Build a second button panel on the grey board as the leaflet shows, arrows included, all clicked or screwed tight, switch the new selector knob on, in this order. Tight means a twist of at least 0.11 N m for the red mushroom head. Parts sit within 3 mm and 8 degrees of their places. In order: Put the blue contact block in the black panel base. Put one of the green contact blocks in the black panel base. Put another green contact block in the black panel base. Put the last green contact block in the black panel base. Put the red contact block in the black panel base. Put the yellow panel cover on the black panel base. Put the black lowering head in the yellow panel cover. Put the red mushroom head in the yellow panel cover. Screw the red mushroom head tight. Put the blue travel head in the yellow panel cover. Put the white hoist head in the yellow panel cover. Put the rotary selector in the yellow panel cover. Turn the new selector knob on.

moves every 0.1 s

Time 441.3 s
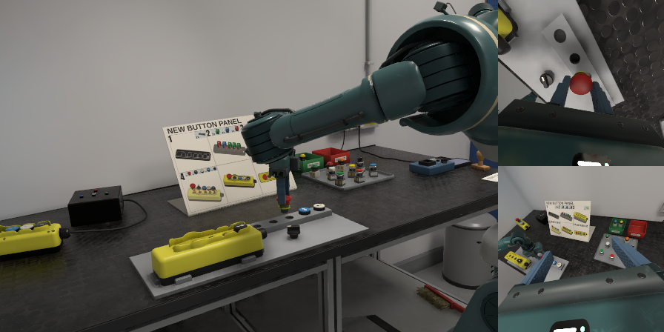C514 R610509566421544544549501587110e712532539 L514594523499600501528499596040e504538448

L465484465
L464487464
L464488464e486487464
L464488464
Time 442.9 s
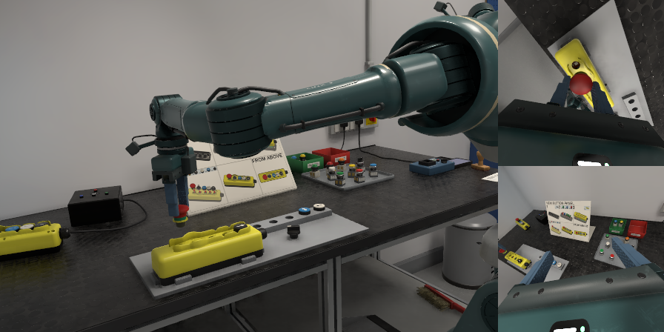C514 R610509566421544544549501587110e712532539 L454580466499600501528500596040e494525401

L494528493
L499517498
hold
hold
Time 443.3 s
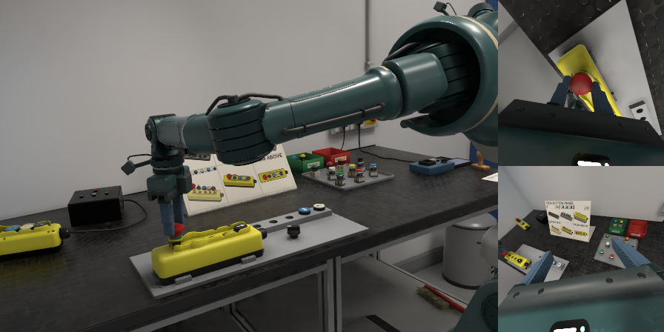C514 R610509566421544544549501587110e712532539 L453588464499600500528500596040e494527401

hold
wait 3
L500506500
L501512500
L501514499500500499500
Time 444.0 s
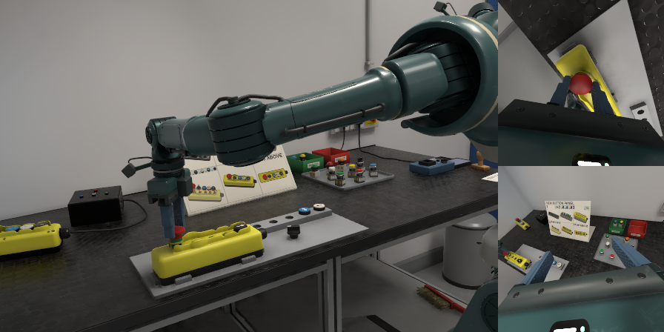C514 R610509566421544544549501587110e712532539 L453590464499600500528500596040e494528401

L500512499
L500507500
L500504500
hold
hold
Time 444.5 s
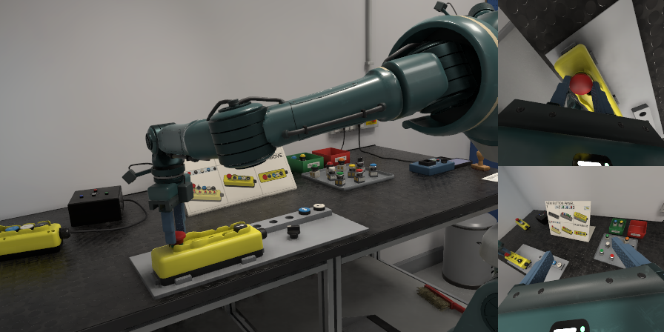C514 R610509566421544544549501587110e712532539 L453592464500600501528499596040e495529402

L500504500500512500500
L500504500500527500500
L500504500500540500500
L500504500500549500500
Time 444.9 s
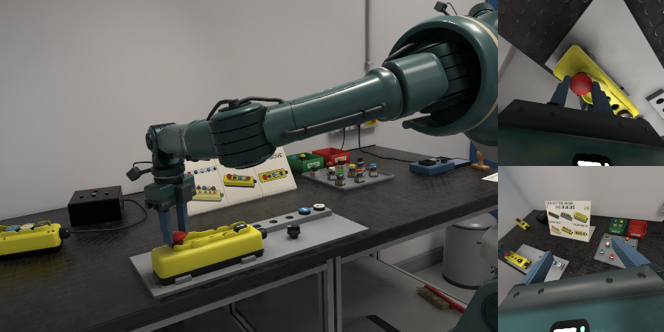C514 R610509566421544544549501587110e712532539 L453592464500600501558499582040e495529402

L500504500500554501500
L500504500500555501500
L500504499500555500500e499496500
L500503499499555501500
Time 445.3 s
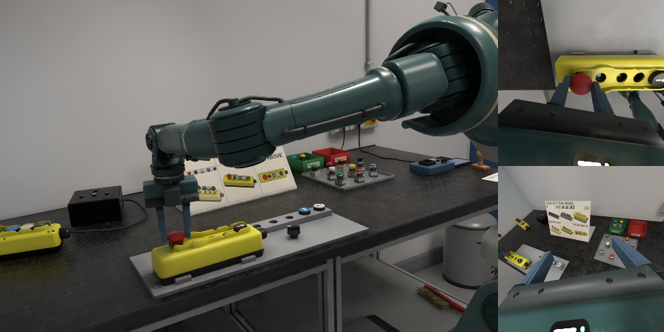C514 R610509566421544544549501587110e712532539 L453592464500600501599500517040e494528402

L500503499499555501500
L500503500499554501500
L500503499500554501500
L500503499500555501500
